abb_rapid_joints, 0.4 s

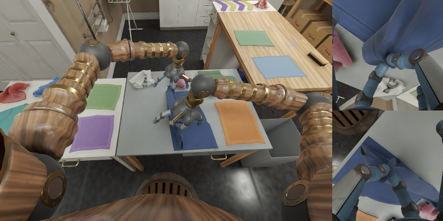R joints 44 70 -97 138 72 -87 86, 423 -28 1045, -3 22 -97, 99 13 0, 0, tips 0 -8 178, 116 0 177, 0 12 178, -115 0 177. L joints 14 82 -104 72 82 -82 70, 754 25 949, -2 15 -99, -99 -16 -1, 0, tips 0 11 175, 116 0 177, 1 -9 174, -115 0 177. Torso joints 442. Base. Head 5 58. Camera 107 5 1672, 52 5 -85, 9 -100 0
T_ROB_R: MoveAbsJ [43.6,70.3,-97.0,137.6,72.3,-87.0,86.4], vmax, fine, tool0;
T_ROB_R: g_MoveTo 0.3;
T_ROB_R: Set_thumb [0.0,-7.7,178.5];
T_ROB_R: Set_index [115.8,0.0,176.6];
T_ROB_R: Set_middle [0.0,12.2,178.1];
T_ROB_R: Set_ring [-114.9,0.0,176.7];
T_ROB_L: MoveAbsJ [13.8,81.8,-103.8,72.3,82.3,-82.3,70.4], vmax, fine, tool0;
T_ROB_L: g_MoveTo 0.4;
T_ROB_L: Set_thumb [0.0,10.5,174.8];
T_ROB_L: Set_index [115.8,0.0,177.0];
T_ROB_L: Set_middle [0.6,-9.5,173.6];
T_ROB_L: Set_ring [-115.4,0.0,177.4];
Set_torso [441.9];
Set_base [0.0,0.0,0.0];
Set_head [5.0,58.0];

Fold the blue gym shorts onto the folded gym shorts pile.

T_ROB_R: MoveAbsJ [40.0,69.4,-95.3,137.0,72.1,-87.0,88.8], vmax, fine, tool0;
T_ROB_R: g_MoveTo 0.0;
T_ROB_R: Set_thumb [0.0,24.4,153.8];
T_ROB_R: Set_index [115.8,0.0,176.5];
T_ROB_R: Set_middle [0.1,-30.6,141.5];
T_ROB_R: Set_ring [-115.6,0.0,176.7];
T_ROB_L: MoveAbsJ [15.0,82.7,-104.8,73.6,83.1,-82.8,70.3], vmax, fine, tool0;
T_ROB_L: g_MoveTo 0.0;
T_ROB_L: Set_thumb [0.0,-12.8,157.7];
T_ROB_L: Set_index [116.0,0.0,176.4];
T_ROB_L: Set_middle [0.4,23.1,147.0];
T_ROB_L: Set_ring [-116.0,0.0,177.1];
Set_torso [442.9];
Set_base [-0.1,-0.1,0.0];
Set_head [4.9,58.0];
